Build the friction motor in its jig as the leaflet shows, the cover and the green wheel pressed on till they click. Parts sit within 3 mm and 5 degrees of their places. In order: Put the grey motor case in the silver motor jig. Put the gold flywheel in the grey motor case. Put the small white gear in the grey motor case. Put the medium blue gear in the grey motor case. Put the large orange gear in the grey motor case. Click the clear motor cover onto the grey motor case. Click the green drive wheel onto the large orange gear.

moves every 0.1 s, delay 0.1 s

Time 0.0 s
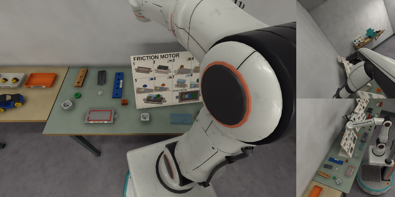C557 R563568395560535572579490440136t521485675i530648677m506649678r482650673l460647646e528531272

hold
Ri499500500m500498500
Ri497500500m500473498r500485502l500497502
Ri494500500m501437479r501441491l502469509
Ri493500499m502425446r502418458l509424494
Rm503449441r503434425l510416453
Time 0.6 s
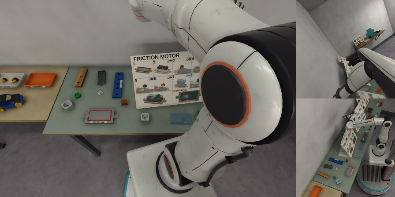C557 R563568395560535572579490440124t521485675i526649677m506613672r482622673l461636651e528531272

Rm502481460r502473443l505453435
Rm501496486r501495474l502490452
Rm500499491r501500496l500501485
Ri500501500r501500493l501500494
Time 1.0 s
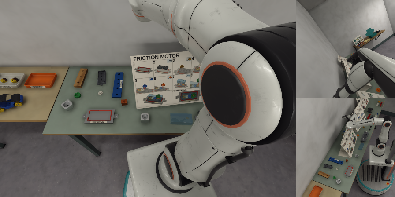C557 R563568395560535572579490440097t521484675i522643678m509562612r485557601l469555591e528531272

R498501500500500502500t500506501i500496500r500501494
R495503500500499505500t500511501i500490500m500500499
R492505501500499508500t500513501i500488500
R492505500501499511500t500513500i500489500
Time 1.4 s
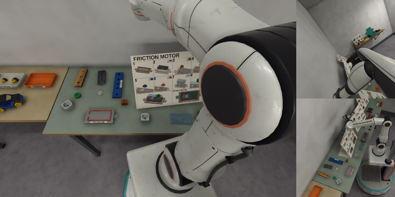C557 R561569396558538572580492440087t522491676i522637678m509562606r486557594l470555585e528531271

R491506501501499515500t500512500i500488500
R490507500501500517500t500512500i500489500
R488507501502500519500t500512500i500489500
R487507501503500519500t500511500i500489500
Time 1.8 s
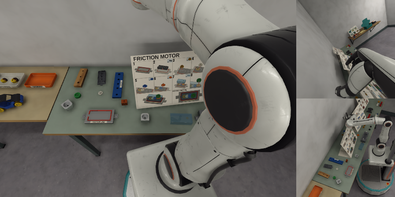C557 R557573396549547573579510440062t522508677i522621678m509562606r486557594l470555585e529531270

R487507500503500519500t500510500i500495500
R486508500502500519500t500503500i500496500
R485509501502501519500t500503500
R484509501503501519500t500499500i500499500
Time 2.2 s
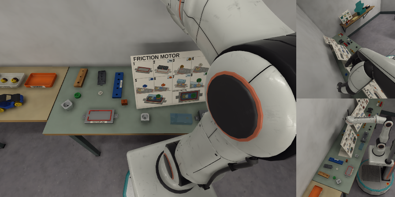C557 R549577397535556575572535440045t522520677i522612678m509562606r486557594l470555585e529531268

R483509501503501519500t500508499i500491499m500500498r500500498l500500498
R482510501502502519500t500503500i499500500m500500499r500500499l500500499
R481511502502503519500m500500501l500500501
R480512503502503519500i500504500m500500501r500500501
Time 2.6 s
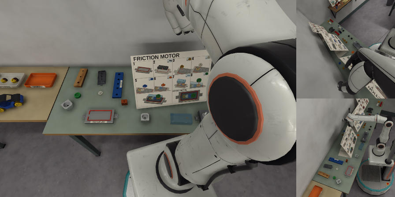C557 R541582398522560577557556440038t522524676i522606678m509562604r486557593l470555583e529531268

R479512502501502519500
R478512502501502519500
R477512502500503519500
R477513502500504519500
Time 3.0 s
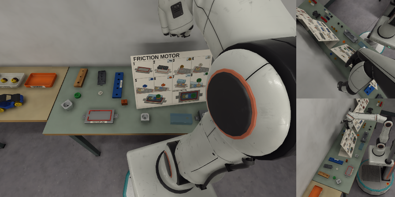C557 R529588400507562578532572439041t522523677i522610678m509562605r486557594l470555585e529531269

R475513503500504519500
R474514503499504519500
R474514503499504519500
R474515503498504519500
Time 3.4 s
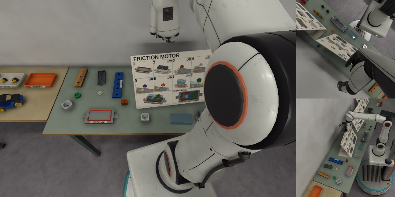C557 R518593401497563577509577437041t522523677i522610678m509562605r486557594l470555585e528531270

R473516503498504518500
R472516504498505518500
R471516504497505519500
R472516503496505518500
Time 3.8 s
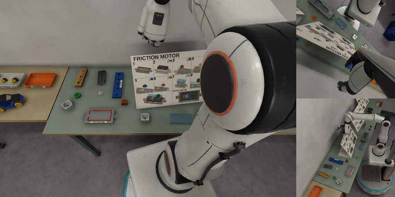C557 R505600403486563576482574435041t522523677i522610678m509562605r486557594l470555585e528531273

R470518503496505518500
R469519503496505518500
R468520503496505518500
R468521503495505517500
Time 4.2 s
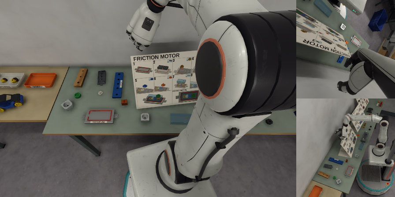C557 R491607405477563574458562434041t522523677i522610678m509562605r486557594l470555585e528532278

R466523503495506517500
R464525503495507518500
R463527503495507517500
R461531503495508516500
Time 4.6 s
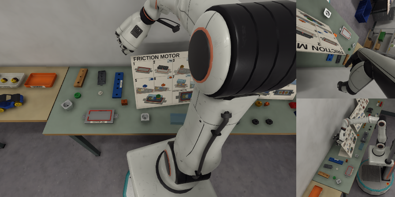C557 R475617407469562572437543436041t522523677i522610678m509562605r486557594l470555585e526532285

R458534503495509515500
R459535503495510514500
R459536502495511513500
R460536501495512511500
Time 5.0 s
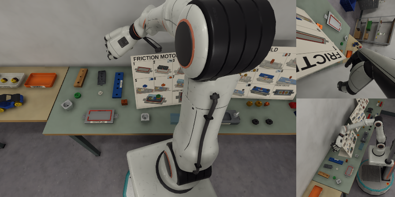C557 R456631410467562571420522444041t522523677i522610678m509562605r486557594l470555585e523535295

R460539500495513510500
R462539500496513508500
R464542500496514506500
R467542500497513505500
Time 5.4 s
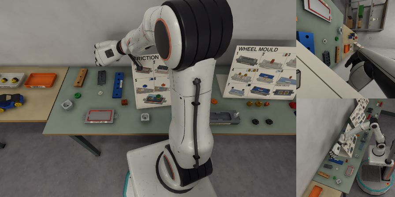C557 R437650412475564572407504463041t522523677i522610678m509562605r486557594l470555585e513541307

R472540500498511503500
R477539501499510502500
R482535501500508502500
R488529501502506501500
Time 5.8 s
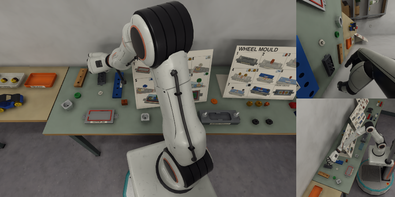C557 R426666413484567573402500479041t522523677i522610678m509562605r486557594l470555585e505546313

R492522500502503500500
R496515498501501500500
R499508498501500500500
hold
